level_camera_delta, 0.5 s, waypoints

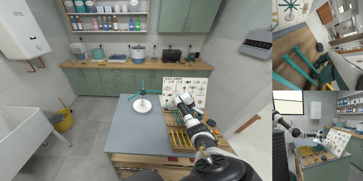R 475 640 446, -3 91 -41, 100 0 -6, 16, tips 15 31 124, 24 62 125, 6 62 125, -10 40 66, -22 39 59. Base. Camera 692, 0 60 80, 100 0 0

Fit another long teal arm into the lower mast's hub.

R500505500500499500501i500500500r500500500l500499499 B500500500
